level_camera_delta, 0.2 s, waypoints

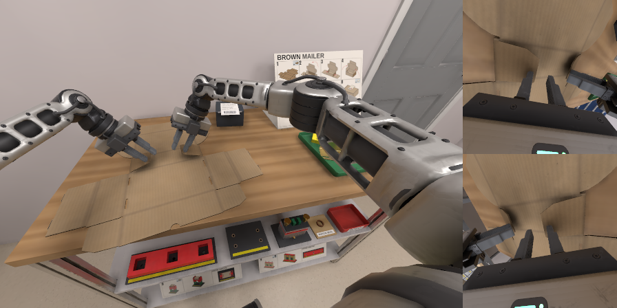R -170 336 437, -48 86 -18, 80 51 30, 28. L -265 339 400, 49 85 19, 80 -52 30, 28. Base. Head -22 40. Camera 1233, 0 64 77, 100 0 0

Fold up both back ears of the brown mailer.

R496516498498500506500 L503510501501500497500 B500500500 E500500
